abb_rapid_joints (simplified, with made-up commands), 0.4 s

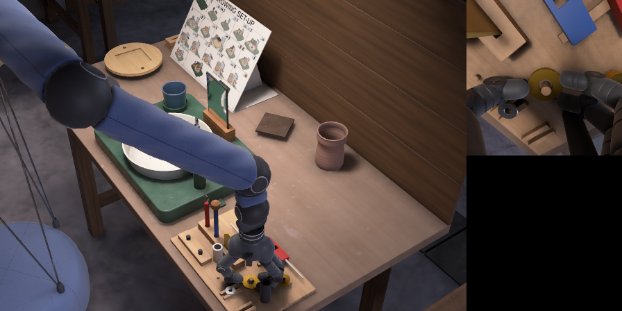R joints 65 86 -107 77 -49 7 124, 444 -915 773, 0 0 -100, 76 -65 0, 33, tips 0 -29 158, 15 27 160, -15 26 159. Torso joints 844. Base. Camera -169 -1779 2106, 41 63 -65, 84 -55 0
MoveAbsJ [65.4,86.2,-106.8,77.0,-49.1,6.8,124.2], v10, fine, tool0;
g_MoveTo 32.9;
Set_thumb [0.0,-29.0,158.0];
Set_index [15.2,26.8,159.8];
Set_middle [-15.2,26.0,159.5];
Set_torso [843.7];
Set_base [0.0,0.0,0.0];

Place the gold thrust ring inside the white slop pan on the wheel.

MoveAbsJ [66.5,87.6,-105.4,78.5,-51.3,6.0,123.8], v50, fine, tool0;
g_MoveTo 17.9;
Set_thumb [0.0,-25.8,157.2];
Set_index [15.2,24.0,158.8];
Set_middle [-15.2,23.5,158.9];
